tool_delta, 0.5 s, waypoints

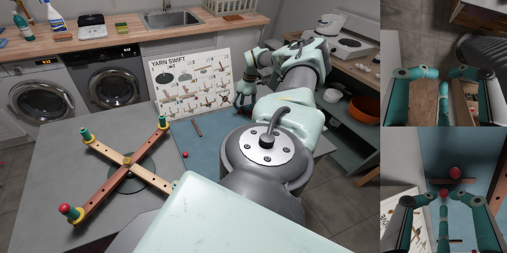R 252 579 675, 0 100 0, -18 0 -98, 29, tips 0 -23 147, 19 11 146, -19 11 146. L -468 339 -182, 0 100 0, 47 0 88, 22, tips 0 19 133, 17 -10 133, -16 -9 133. Base. Head -61 47. Camera 634, 0 73 68, 100 0 0

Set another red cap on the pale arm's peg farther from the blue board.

R498502532500500499501t500500500i500500500m500500500 L500500500500500500501t500501500i500500500m500499500 B500500500
